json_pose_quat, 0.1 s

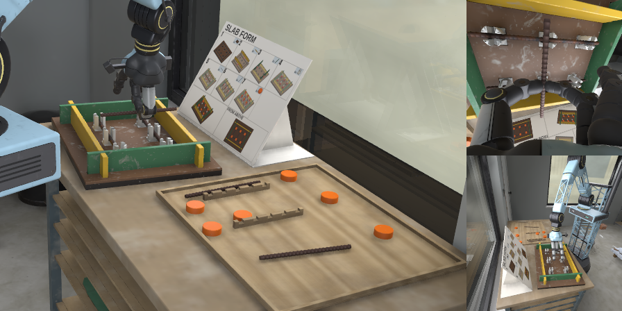R 704 292 908, 11 24 -97, 39 88 26, 1, tips 0 -14 159, 30 105 171, 0 10 161, -30 105 171. Camera -492 -1059 1556, 70 60 -39, 67 -74 6
{"arm": {"position": [0.704, 0.292, 0.908], "rotation": [0.028, 0.207, 0.970, 0.128], "gripper": 0.001, "thumb": [0.000, -0.014, 0.159], "index": [0.030, 0.105, 0.171], "middle": [0.000, 0.010, 0.161], "ring": [-0.030, 0.105, 0.171]}}

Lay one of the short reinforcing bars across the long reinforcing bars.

{"arm": {"position": [0.702, 0.315, 0.894], "rotation": [0.028, 0.210, 0.968, 0.134], "thumb": [0.000, 0.003, 0.147], "index": [0.030, 0.103, 0.173], "middle": [0.000, -0.016, 0.142], "ring": [-0.030, 0.103, 0.172]}}
